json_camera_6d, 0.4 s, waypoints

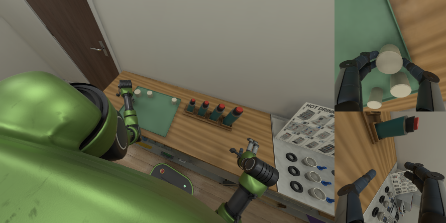R 440 193 621, 52 -36 77, 27 -79 -55, 62, tips 0 -40 146, 12 39 147, -12 39 147. L -325 -107 979, 0 53 85, -60 -68 43, 46, tips 0 31 145, 12 -33 147, -12 -32 147. Base. Head 31 58. Camera 820, 0 -53 -85
{"right": {"position": [0.440, 0.193, 0.621], "rotation": [-0.810, -0.497, 0.312, 0.270, -0.788, -0.554], "gripper": 0.062, "thumb": [0.000, -0.040, 0.146], "index": [0.012, 0.039, 0.147], "middle": [-0.012, 0.039, 0.147]}, "left": {"position": [-0.325, -0.107, 0.979], "rotation": [-0.802, 0.505, -0.320, -0.598, -0.679, 0.426], "gripper": 0.046, "thumb": [0.000, 0.031, 0.145], "index": [0.012, -0.033, 0.147], "middle": [-0.012, -0.032, 0.147]}, "base": [0.000, 0.000, 0.000], "head": [0.533, 1.005]}

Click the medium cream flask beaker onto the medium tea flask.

{"right": {"position": [0.440, 0.193, 0.621], "rotation": [-0.810, -0.497, 0.312, 0.270, -0.788, -0.554], "gripper": 0.063, "thumb": [0.000, -0.040, 0.146], "index": [0.012, 0.040, 0.147], "middle": [-0.012, 0.039, 0.147]}, "left": {"position": [-0.276, -0.127, 0.926], "rotation": [-0.793, 0.514, -0.326, -0.609, -0.672, 0.422], "gripper": 0.030, "thumb": [0.000, 0.001, 0.134], "index": [0.012, -0.008, 0.140], "middle": [-0.012, -0.007, 0.139]}, "base": [0.000, 0.000, 0.000], "head": [0.531, 1.005]}
